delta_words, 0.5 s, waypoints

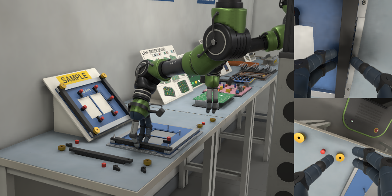R 265 385 1555, 0 100 -1, -3 -1 -100, 31, tips 0 -25 145, 12 24 147, -12 24 146. L -11 444 1291, 3 100 8, -44 8 -90, 24, tips 0 22 145, 12 -19 146, -12 -19 146. Base. Camera 468, 1 22 98, 100 -3 0

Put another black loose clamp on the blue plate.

R down 1 away 1 tipaway 0 open 1t500499500i500500500m500501500 L left 20 up 50 near 50 tipnear 1 open 4t500501501i500498500m500498500 B500500500
